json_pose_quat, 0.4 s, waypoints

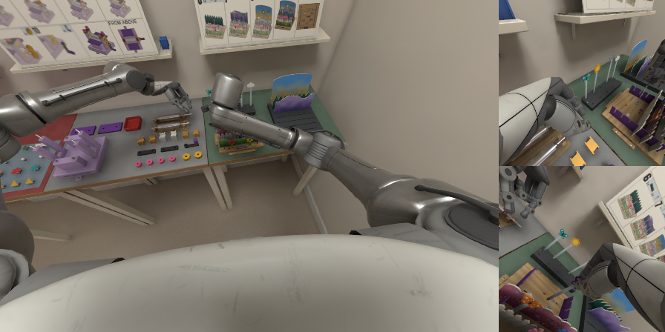R 677 -10 163, 23 -24 -94, 97 12 21, 0, tips 18 47 133, 18 58 136, 7 49 68, -11 46 60. L 717 193 135, -25 -47 -85, -94 34 9, 4, tips 16 -36 135, 17 -65 135, 7 -47 80, -11 -44 71. Base. Camera 124 -5 620, 50 -6 -86, -11 -99 0
{"right": {"position": [0.677, -0.010, 0.163], "rotation": [0.170, 0.661, 0.730, -0.011], "gripper": 0.000, "thumb": [0.018, 0.047, 0.133], "index": [0.018, 0.058, 0.136], "middle": [0.007, 0.049, 0.068], "ring": [-0.011, 0.046, 0.060]}, "left": {"position": [0.717, 0.193, 0.135], "rotation": [0.248, 0.563, -0.779, 0.122], "gripper": 0.004, "thumb": [0.016, -0.036, 0.135], "index": [0.017, -0.065, 0.135], "middle": [0.007, -0.047, 0.080], "ring": [-0.011, -0.044, 0.071]}, "base": [0.000, 0.000, 0.000]}

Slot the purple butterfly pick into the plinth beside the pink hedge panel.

{"right": {"position": [0.657, -0.013, 0.153], "rotation": [0.172, 0.660, 0.731, -0.008], "thumb": [0.023, 0.086, 0.110], "index": [0.027, 0.015, 0.108], "middle": [0.007, 0.048, 0.067], "ring": [-0.011, 0.045, 0.061]}, "left": {"gripper": 0.003}}
